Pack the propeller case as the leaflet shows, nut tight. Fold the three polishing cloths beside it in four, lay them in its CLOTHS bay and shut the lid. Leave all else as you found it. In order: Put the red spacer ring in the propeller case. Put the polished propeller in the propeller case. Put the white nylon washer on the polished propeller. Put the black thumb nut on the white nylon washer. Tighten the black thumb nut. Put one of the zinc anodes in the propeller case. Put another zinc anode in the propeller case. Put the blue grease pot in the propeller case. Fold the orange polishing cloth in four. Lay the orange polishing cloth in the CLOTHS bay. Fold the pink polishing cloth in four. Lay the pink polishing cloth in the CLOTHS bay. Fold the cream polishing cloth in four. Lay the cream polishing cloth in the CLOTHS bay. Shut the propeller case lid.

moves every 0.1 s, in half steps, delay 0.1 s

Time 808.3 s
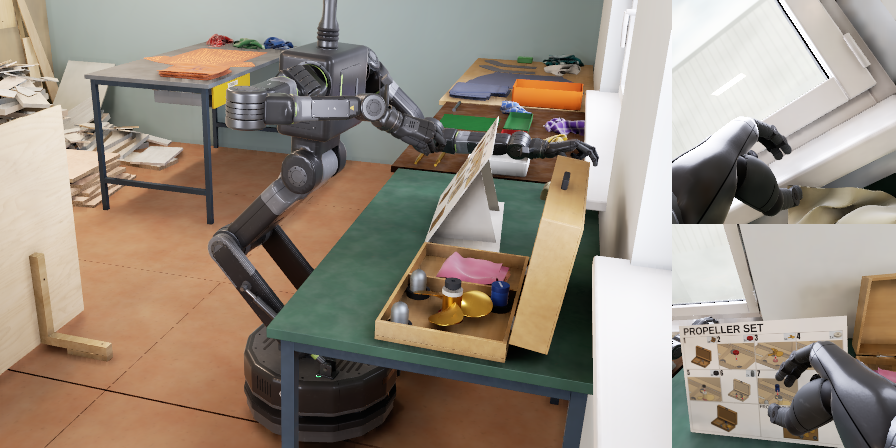C521 R563631728535570562591491459029t515525624i523570626m506569625r490540566l478539560e449598682 L697669809569564466438577517041t515482625i524426625m506426625r490460566l479461560e580659864

L502490499
L500490500
L500488500
L503488501
Lt500495500
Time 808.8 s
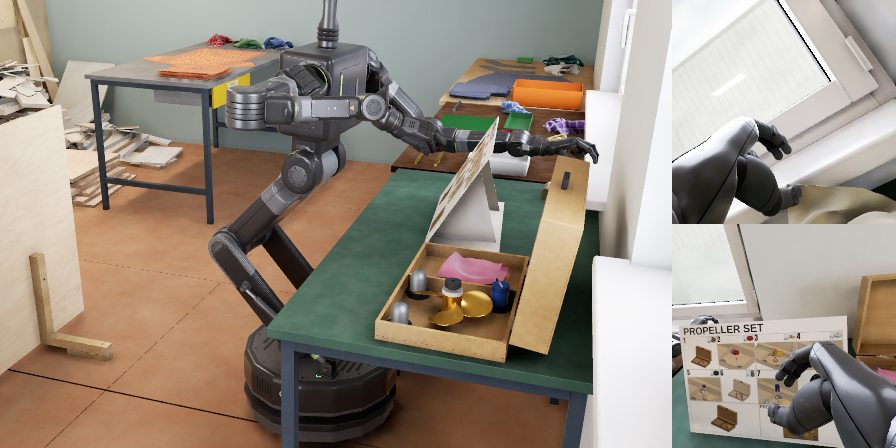C521 R563631728535570562591491459029t515525624i523570626m506569625r490540566l478539560e449598682 L697667809569564466438576517040t515481624i524426625m506426625r490460566l479461560e580659865

hold
hold
hold
L496496501t501494500
L491496504
L483496507
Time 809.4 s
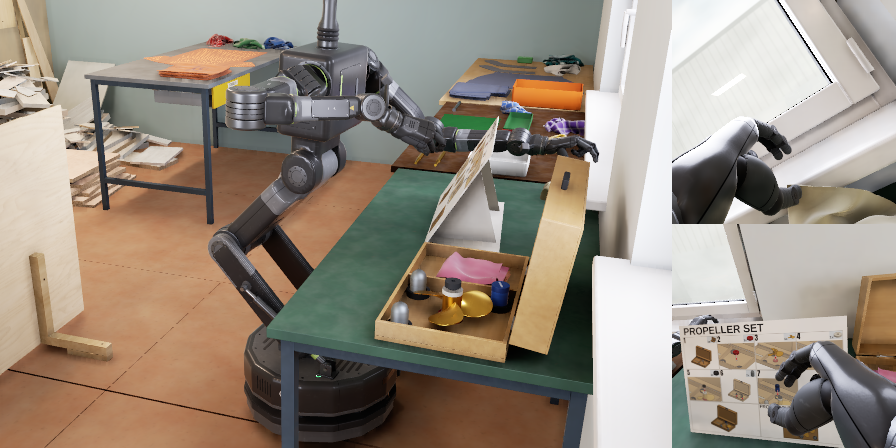C521 R563631728535570562591491459029t515525624i523570626m506569625r490540566l478539560e449598682 L697666809569564466438577517039t515480625i524426625m506426625r490460566l479461560e580659865

L478498509
L473500508t500503500
L473500508t500505500
L479506506
L483510507
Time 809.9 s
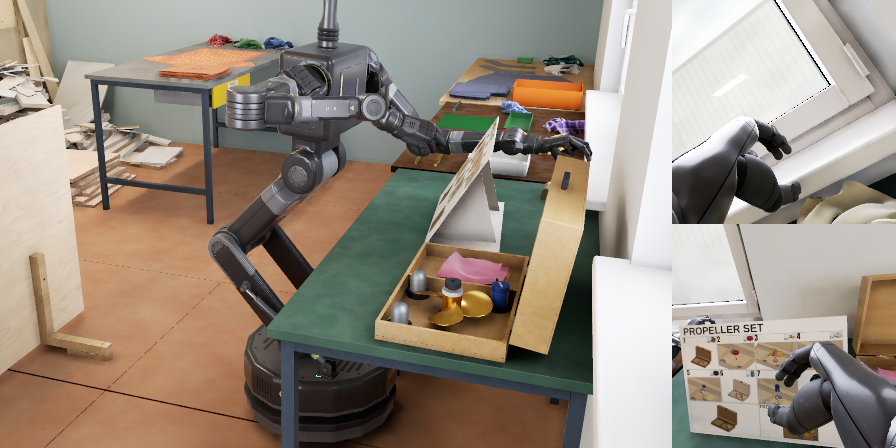C521 R563631728535570562591491459029t515525624i523570626m506569625r490540566l478539560e449598682 L692666811569563466438577517037t515478625i524426625m506426625r490460566l479461560e575663868

L491514504
L494514502
hold
hold
hold
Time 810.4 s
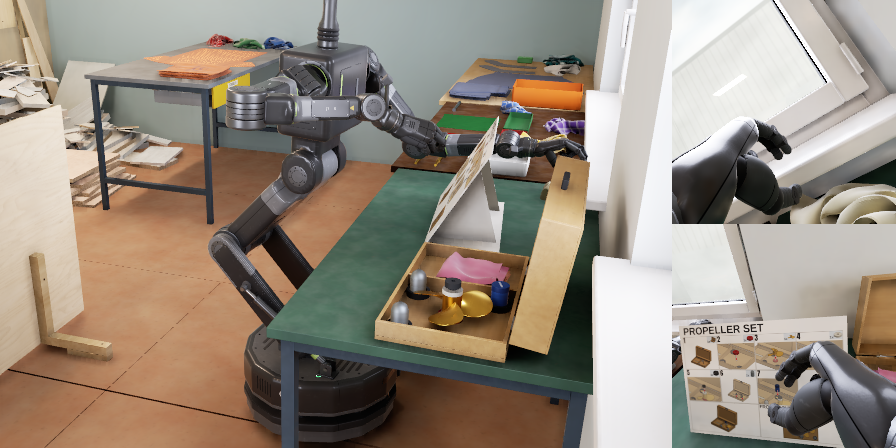C521 R563631728535570562591491459029t515525624i523570626m506569625r490540566l478539560e449598682 L690668811569563466438577517040t515481625i524426625m506426625r490460566l479461560e573665868

L491496506
L481492512501496502500
L469488521503494501500
L462486524502494499500
L458490525502494499500
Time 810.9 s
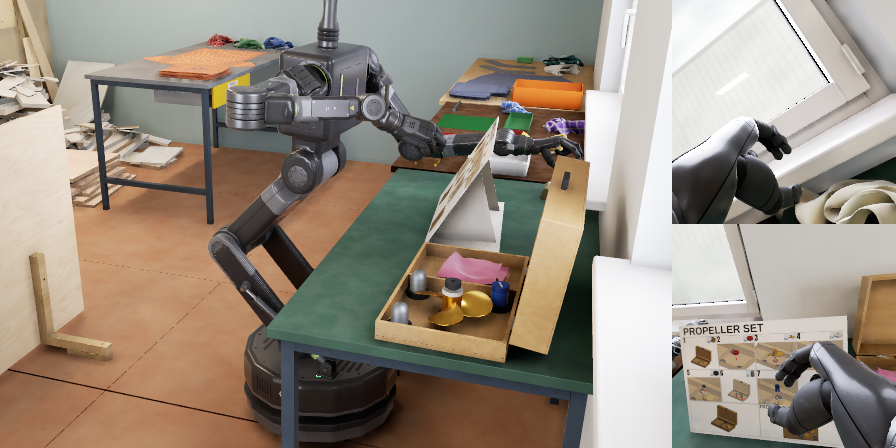C521 R563631728535570562591491459029t515525624i523570626m506569625r490540566l478539560e449598682 L685667814570564468437576516040t515481625i524426625m506426625r490460566l479461560e570667870

L458494523502494499500
L458500523
L457506521
L458510523
L457512521
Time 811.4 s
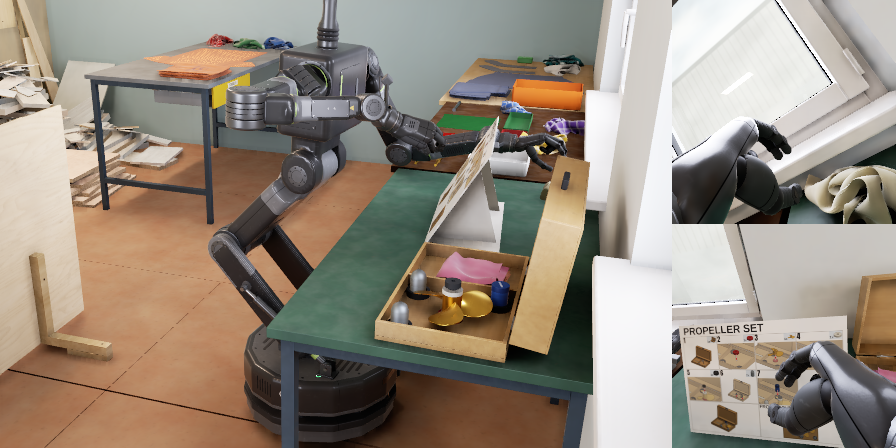C521 R563631728535570562591491459029t515525624i523570626m506569625r490540566l478539560e449598682 L674667820571564471437576515040t515481625i524426625m506426625r490460566l479461560e560673873

L461510520
L464510517
L471508514
L480506510
L490502506
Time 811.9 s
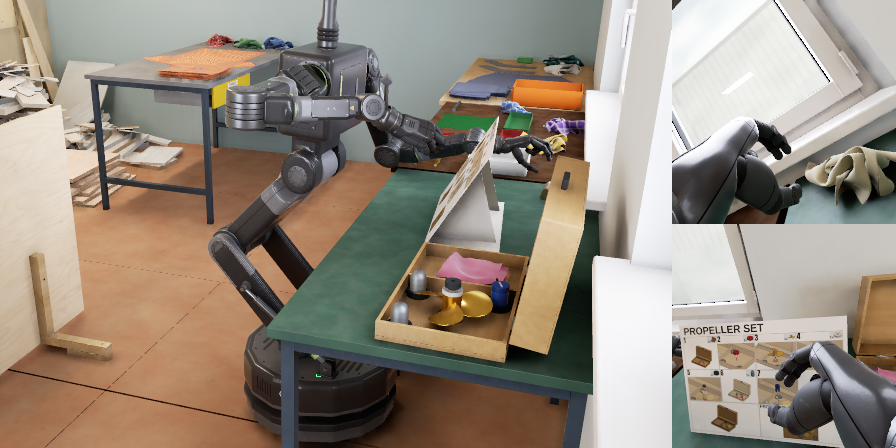C521 R563631728535570562591491459029t515525624i523570626m506569625r490540566l478539560e449598682 L665669824571564471437577515040t515481625i524426625m506426625r490460566l479461560e550676878

hold
hold
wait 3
L503500501
hold
hold
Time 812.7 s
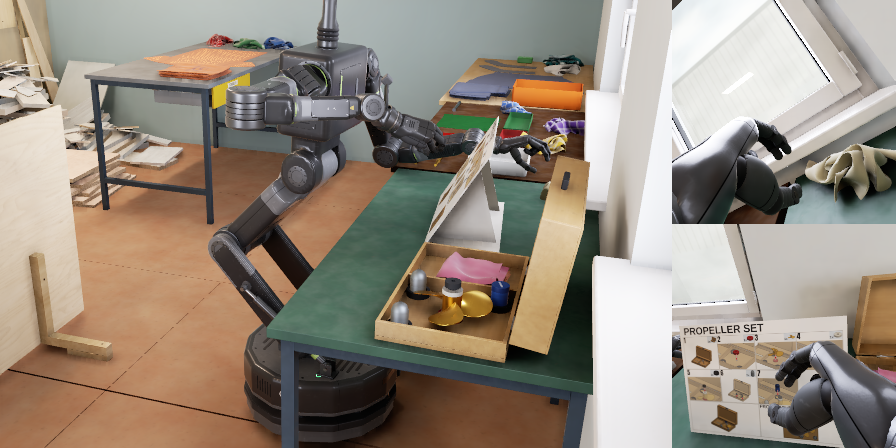C521 R563631728535570562591491459029t515525624i523570626m506569625r490540566l478539560e449598682 L665670824571564471437576515040t515481625i524426625m506426625r490460566l479461560e549676879

hold
Le506494510
Le514486529
Le521480543
L500500500e525476548
Le528472549
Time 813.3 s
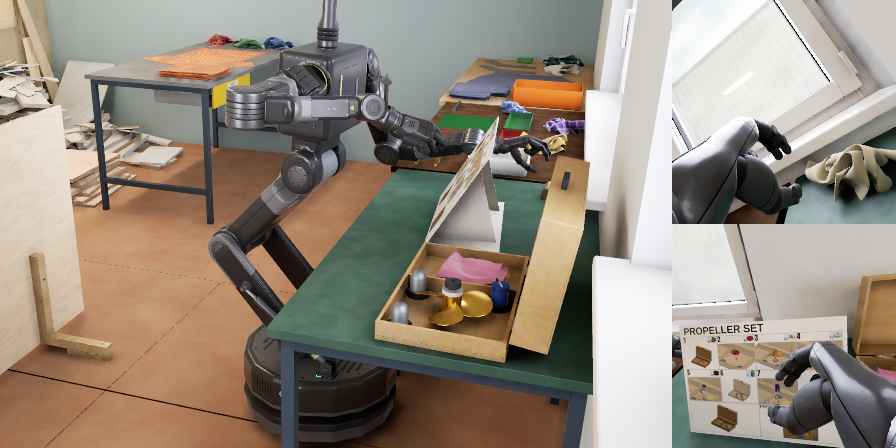C521 R563631728535570562591491459029t515525624i523570626m506569625r490540566l478539560e449598682 L665670824571564471437577515040t515481625i524426625m506426625r490460566l479461560e551674884

Le531466550
L501500502501500502500e532462550
Le535456546
Le537452545
Le539448545
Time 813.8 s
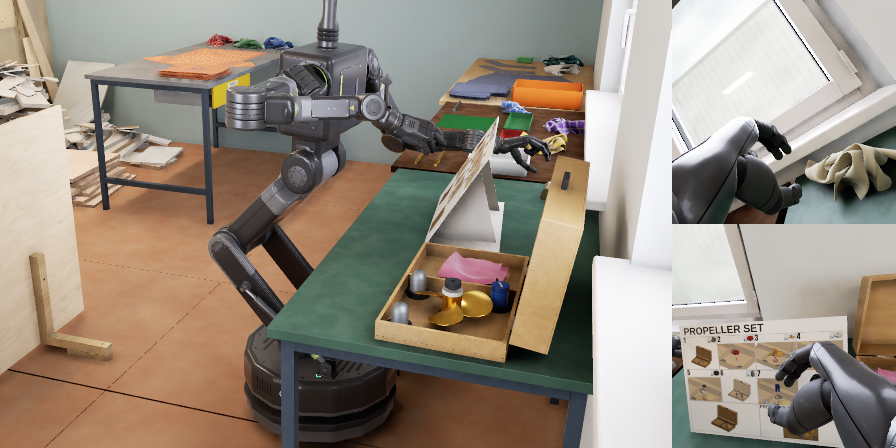C521 R563631728535570562591491459029t515525624i523570626m506569625r490540566l478539560e449598682 L665670824571564472437576515040t515481625i524426625m506426625r490460566l479461560e559666896

L500500500e542444541
Le541444533
hold
Le512484508
hold
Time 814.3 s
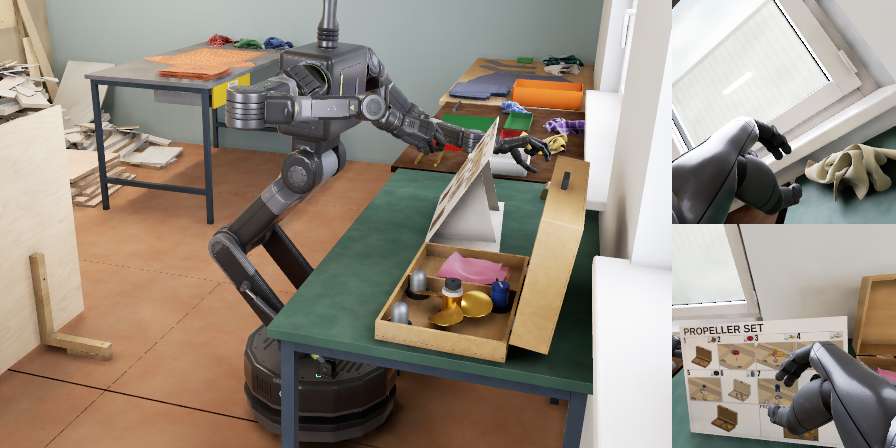C521 R563631728535570562591491459029t515525624i523570626m506569625r490540566l478539560e449598682 L665670824571564472437576515040t515481625i524426625m506426625r490460566l479461560e567654904

hold
hold
L500500500495496504500t500498500i500502500m500502500
L498502501491492510500t500494500i500505500m500505500
L495506498485490517500
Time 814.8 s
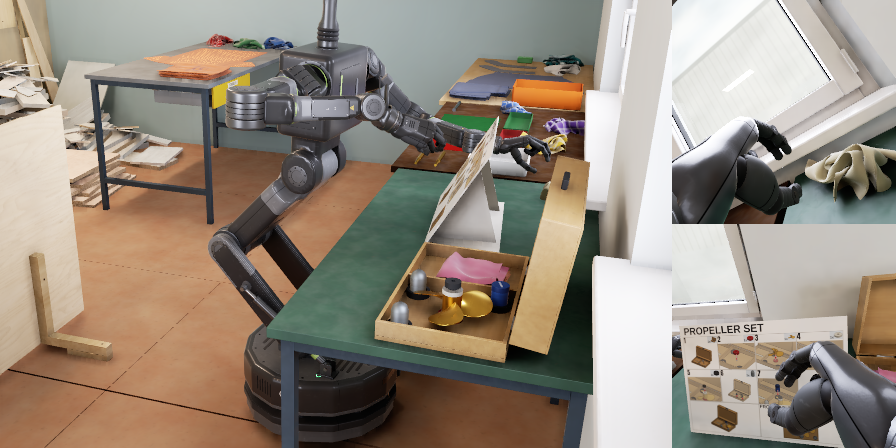C521 R563631728535570562591491459029t515525624i523570626m506569625r490540566l478539560e449598682 L665670824570565471435575513038t515480625i524427625m506426625r490460566l479461560e568653904

L495508498482486520500t500495500i500505500m500505500
L495508498478484521500t500496500i500505500m500505500
L497508497479484523500t500497500i500501500m500501500
L497508497479484523500t500492498i500503499m500503499r500500498l500499498e506502489
L495508498478484521500t500499500i500501500m500501500r499500500l500499500
